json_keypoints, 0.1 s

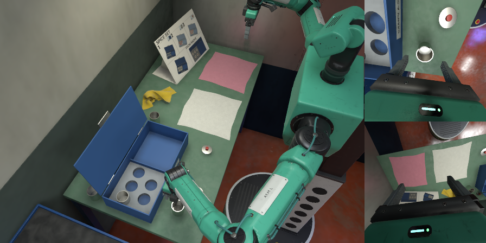R 413 -404 1288, 0 0 -100, 0 100 0, 110. L 468 424 966, -1 1 -100, -100 0 1, 85. Base. Camera 261 881 2135, 23 -58 -78, -93 -36 -1
{"right": {"points": [412.8, -404.6, 1408.2, 412.5, -469.4, 1288.1, 412.6, -339.4, 1288.3]}, "left": {"points": [468.8, 423.5, 1085.8, 415.8, 424.6, 966.1, 520.6, 424.2, 965.5]}, "base": [0.0, 0.0, 0.000]}

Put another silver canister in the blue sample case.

{"right": {"points": [412.6, -404.6, 1408.2, 412.3, -469.5, 1288.2, 412.4, -339.5, 1288.3]}, "left": {"points": [469.0, 423.7, 1084.4, 415.9, 424.7, 964.7, 520.8, 424.2, 964.1]}, "base": [0.0, -0.1, 0.000]}
